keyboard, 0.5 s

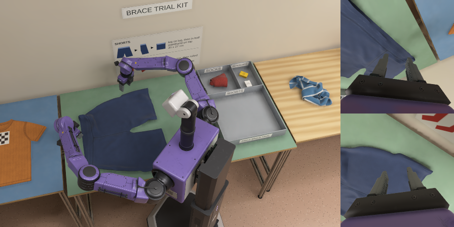R -257 1636 1434, -14 99 9, 60 1 80, 52. L -496 1630 1087, 5 92 39, -78 -20 59, 48. Base. Camera 1770, 1 80 60, 100 -1 0

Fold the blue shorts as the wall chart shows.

R> d39 f13 w28 q17 l4 z3 L> d2 f2 w33 k1 e10 j9 z3
